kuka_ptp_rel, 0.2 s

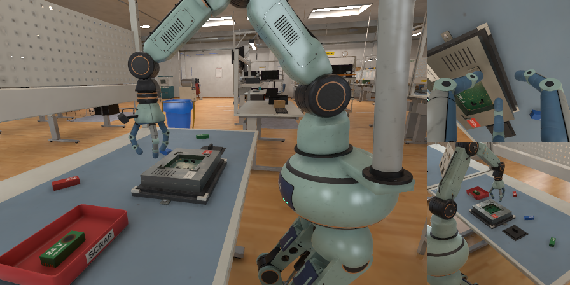R joints -3 25 100 0 48 65, 487 24 960, 0 1 -100, 46 -89 -1, 64, tips 0 -39 146, 35 20 146, -34 20 146. Torso joints 276. Base. Camera 271 679 1169, 3 -96 -27, -100 -3 -2

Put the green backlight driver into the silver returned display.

PTP_REL {A1 6.29, A2 -1.50, A3 2.78, A4 1.62, A5 -1.50, A6 -3.49}
GRIP(63.9)
